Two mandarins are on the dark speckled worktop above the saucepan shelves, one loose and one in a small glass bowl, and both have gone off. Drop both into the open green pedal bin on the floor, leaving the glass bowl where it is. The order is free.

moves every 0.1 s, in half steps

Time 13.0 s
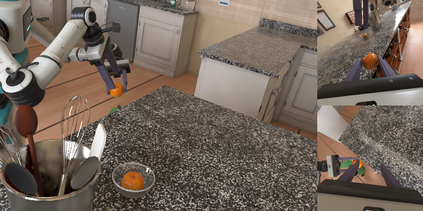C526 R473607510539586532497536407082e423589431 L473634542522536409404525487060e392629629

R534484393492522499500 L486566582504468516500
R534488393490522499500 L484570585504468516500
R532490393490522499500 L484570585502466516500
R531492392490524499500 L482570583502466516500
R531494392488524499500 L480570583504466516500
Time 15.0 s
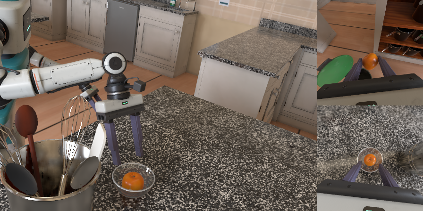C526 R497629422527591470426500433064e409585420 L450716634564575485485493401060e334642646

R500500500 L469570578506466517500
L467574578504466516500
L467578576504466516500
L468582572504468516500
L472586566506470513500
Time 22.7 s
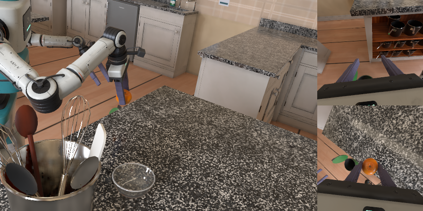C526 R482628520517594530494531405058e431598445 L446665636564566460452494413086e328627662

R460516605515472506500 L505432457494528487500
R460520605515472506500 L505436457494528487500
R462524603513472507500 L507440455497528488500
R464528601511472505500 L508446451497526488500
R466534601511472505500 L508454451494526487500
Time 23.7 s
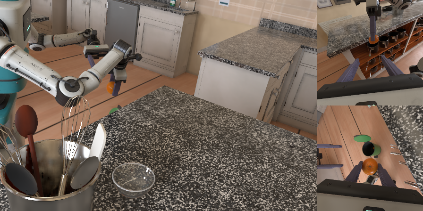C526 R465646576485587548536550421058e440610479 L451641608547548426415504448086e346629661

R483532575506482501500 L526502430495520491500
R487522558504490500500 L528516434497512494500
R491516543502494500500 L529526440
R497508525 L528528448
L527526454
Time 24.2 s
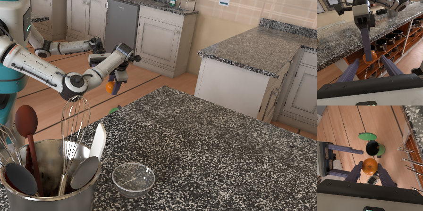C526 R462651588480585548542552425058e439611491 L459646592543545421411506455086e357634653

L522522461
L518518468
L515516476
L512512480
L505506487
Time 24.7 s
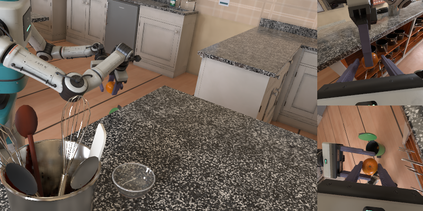C526 R462651588481585548542552425058e439611491 L463651584543545421411506455086e362637648

L502502496
hold
L500500502500500500497
hold
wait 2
L500500500500500500497
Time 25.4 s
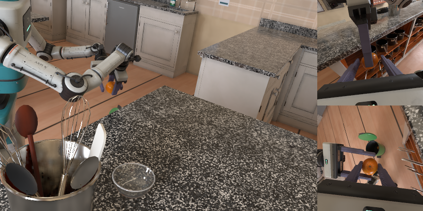C526 R462651588481585548542552425058e439611491 L463651584543545422411506455083e362637648

L500500500500500500497
L500500500500500500497
L500500500500500500497
L500500500500500500497
L500500498500500500497
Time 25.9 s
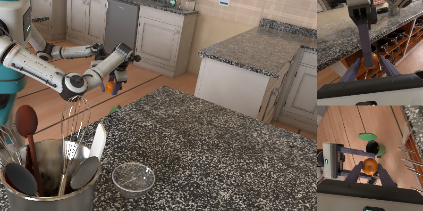C526 R462651588481585548542552425058e439611491 L463651584543545422411506455075e362637648

L500500498500500500497
L500500500500500500497
L500500500500500500497
L500500500500500500497
L500500500500500500497
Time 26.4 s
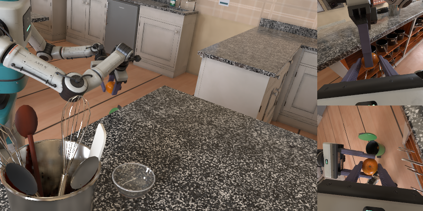C526 R462651588481585548542552425058e439611491 L463651584543545422411506455068e362637648

L500500500500500500497
L500500500500500500497
L498500500500500500497
L498500500500500500497
L498500500500500500497
hold
L500500500500500500497
hold
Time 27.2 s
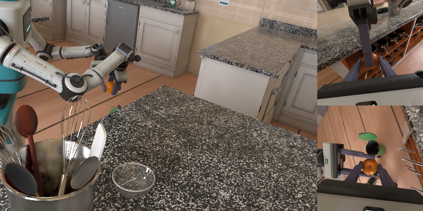C526 R462651588480585548542552425058e439611491 L463651584543545422411506454062e362637648

L498500500500500500497
hold
R502500500500500500524 L498500500500500500497
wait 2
L500498500500500498497
R500496498 L500498500500500498497
R505478487 L500498500500500500497
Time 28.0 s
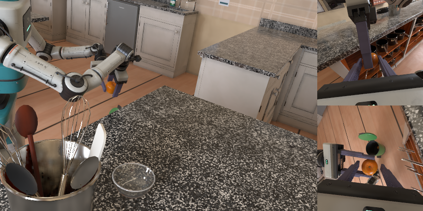C526 R462651587481585548542552425082e440611491 L463651584543544422411506454061e361637648

R509456475 L500502502
R514438464 L496516517500494502497
R515430460 L490532533501488506500
R514434462 L486548550503480510500e452508506
R512442468 L483562558505474511500
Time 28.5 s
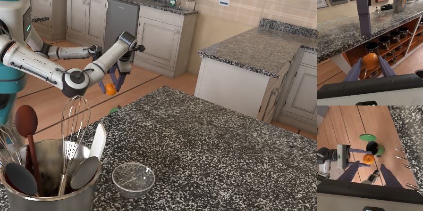C526 R466635578481585549542552425082e443604485 L461657591548547426415503447060e355638649

R511454475 L484570564506468513497
R508466481 L484574568506466515500
R503482490 L482574569506466515500
L482576569506466515500
L482580571506468515500
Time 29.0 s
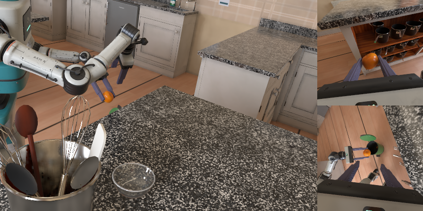C526 R467627574481585548542552425082e444600483 L457677609561558446436496424060e341639651

L481584575506468515500
L479584575504466516500e468510486
L477586573504466516500e474512481
L477586573504468516500e482510482
L477586573504468514500
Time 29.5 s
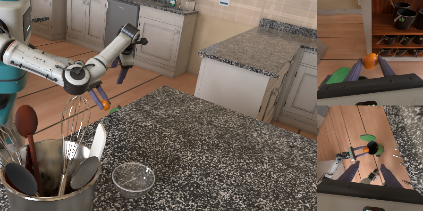C526 R467627574481585548542552425082e444600483 L451700629565569468463492408060e333641648

L476584571504466514500
L474582570504466516500
L476576567504466516500
L475570563506466515500
L475568557506466515500
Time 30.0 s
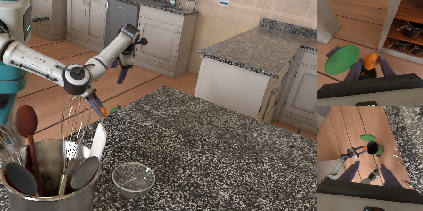C526 R467627574481585548542552425082e444600483 L444722648561579490494492400060e333644641

L476570555506466515500
L478580553508466515500
L477588547508468515500
L482588534505476511500
L488580520505484507500
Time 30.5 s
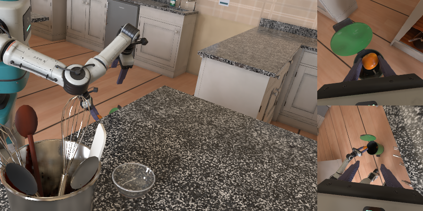C526 R467627574481585548542552425082e444600483 L439744661550586511524498403060e343649632

L495566509502492504500
L498548502502496502522
L500526504
L500508500500500500500
hold
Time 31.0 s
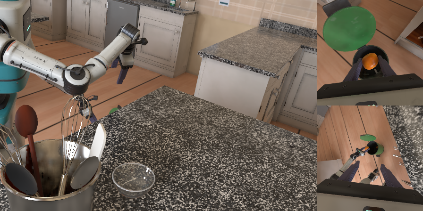C526 R467627574481585548542552425082e444600483 L438756662548587514528500404070e352649630

hold
hold
hold
hold
hold
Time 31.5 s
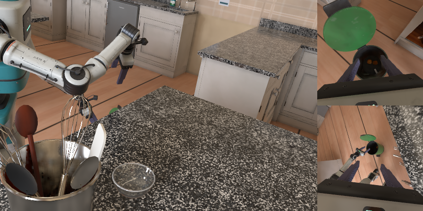C526 R467627574481585548542552425082e444600483 L438755662548587514528500404082e352649630

hold
hold
hold
L500476500
L500450500
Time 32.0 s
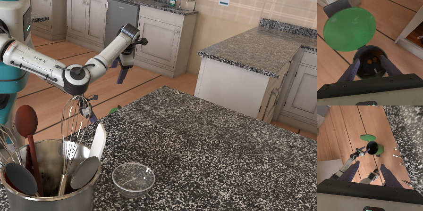C526 R467627574480585548542552425082e444600483 L438753662548587514528500404082e350649630

L496430498
L494420497
L490414499e444498503
L486412498
L483418496
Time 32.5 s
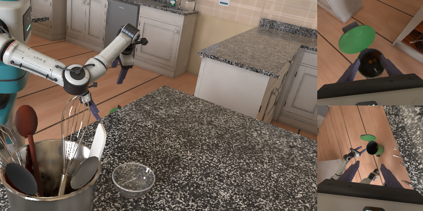C526 R467627574480585548542552425082e444600483 L436732662548587514528500404082e335649631

L483428494
L483444494
L485458496
L492478497
hold
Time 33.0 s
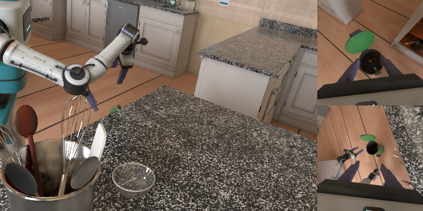C526 R467627574480585548542552425082e444600483 L432718660548586514528500404082e327647633

hold
hold
hold
hold
hold
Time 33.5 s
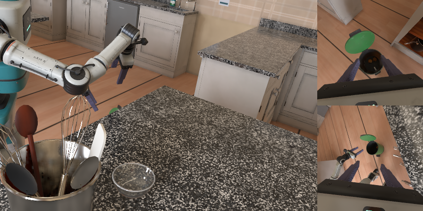C526 R467627574481585548542552425082e444600483 L432718660548587514528500404082e327647633

hold
hold
hold
hold
hold
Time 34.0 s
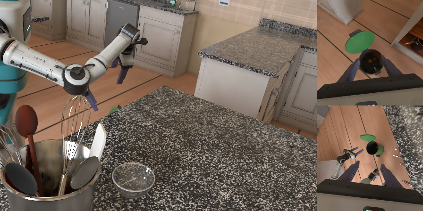C526 R467627574481585548542552425082e444600483 L432718660548587514528500404082e327647633

done
